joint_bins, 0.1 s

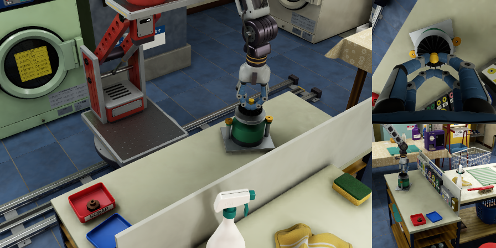R joints -1 58 90 1 32 -45, 791 18 167, 0 1 -100, 70 71 0, 10, tips 18 -13 146, 18 14 145, -18 4 142, -18 -5 143. Torso joints 565. Base. Camera 1548 -766 911, -65 45 -61, 57 82 0

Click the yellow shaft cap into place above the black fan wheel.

128 127 129 128 129 128 1 128 128 128 128 128 128 128 128 128 128 128 128 128 128 128 128
